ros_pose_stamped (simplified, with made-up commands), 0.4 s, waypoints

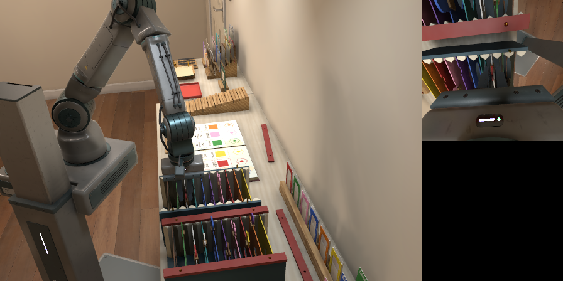R -37 -406 144, -1 0 -100, -45 89 0, 14. Base. Camera -811 -805 847, 79 32 -52, 34 -94 -5
pose: {position: {x: -0.0375, y: -0.4059, z: 0.1437}, orientation: {x: 0.232, y: -0.973, z: -0.002, w: 0.002}}
gripper: {position: 0.0137}
base: {forward: 0.0000, left: 0.0000, turn_left: 0.000}

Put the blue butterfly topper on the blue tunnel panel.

pose: {position: {x: -0.0293, y: -0.4023, z: 0.2057}, orientation: {x: 0.232, y: -0.973, z: -0.002, w: 0.002}}
base: {forward: 0.0002, left: 0.0000, turn_left: 0.000}
